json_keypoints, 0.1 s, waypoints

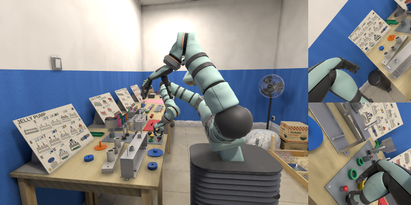R 423 -81 51, 1 -26 -97, 100 0 1, 11, tips 12 22 105, 12 56 106, 5 37 62. L 365 363 382, 0 0 -100, -100 0 0, 81, tips 13 10 103, 18 -89 104, 3 -90 105. Base. Camera 286 951 467, 15 -97 -18, -99 -15 -2
{"right": {"points": [422.0, -49.8, 166.9, 407.0, -80.9, 50.9, 438.4, -81.0, 51.1], "thumb": [12.2, 22.3, 104.8], "index": [12.5, 55.9, 105.6], "middle": [5.4, 36.6, 62.2]}, "left": {"points": [364.8, 362.7, 501.7, 314.3, 362.5, 381.8, 414.9, 362.5, 381.7], "thumb": [12.7, 10.3, 103.3], "index": [17.8, -89.0, 104.3], "middle": [3.5, -89.5, 105.2]}, "base": [0.0, 0.0, 0.000]}

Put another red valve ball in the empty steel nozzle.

{"right": {"points": [422.6, -49.7, 158.5, 407.0, -81.0, 42.6, 439.2, -81.0, 42.8], "thumb": [12.4, 22.4, 104.7], "index": [12.3, 55.7, 105.5], "middle": [5.3, 35.2, 60.5]}, "left": {"points": [364.9, 362.8, 501.5, 314.5, 362.8, 381.5, 415.1, 362.7, 381.5]}, "base": [-0.1, 0.0, 0.001]}
